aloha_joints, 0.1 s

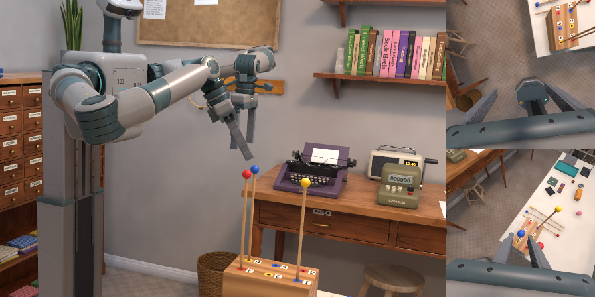R joints 79 44 -64 119 -109 88 -138, 635 -161 427, 45 23 -86, 47 -88 0, 39. L joints 106 33 -97 118 -77 86 -97, 509 118 404, 0 0 -100, 0 -100 0, 128. Torso joints 849. Camera 1140 -1490 705, -39 90 -19, 91 41 5
[1.850, 0.584, -1.693, 2.059, -1.352, 1.493, -1.689, 1.00, 1.379, 0.766, -1.111, 2.083, -1.909, 1.542, -2.402, 0.30, 0.849]

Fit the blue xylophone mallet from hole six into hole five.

[1.850, 0.584, -1.693, 2.059, -1.352, 1.493, -1.689, 1.00, 1.360, 0.765, -1.121, 2.079, -1.932, 1.525, -2.405, 0.30, 0.849]
